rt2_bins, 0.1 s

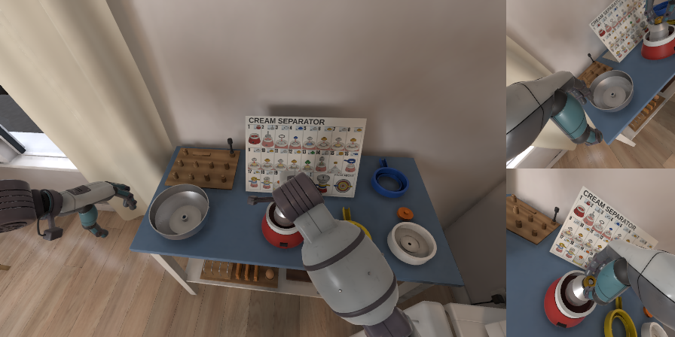R 546 -322 165, 4 0 -100, 96 -26 3, 22, tips 21 37 153, 34 79 154, 9 80 154. L 520 169 221, 0 0 -100, -87 50 0, 76, tips 21 -9 153, 34 -106 154, 9 -106 154. Base. Camera 147 -222 810, 65 -1 -76, -8 -99 -6

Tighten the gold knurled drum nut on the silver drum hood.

0 128 128 128 129 129 91 240 128 127 128 128 128 128 128 128 128 128 128 128 128 128 128 90 128 128 128 128 128 128 128 128 128 128 128 128
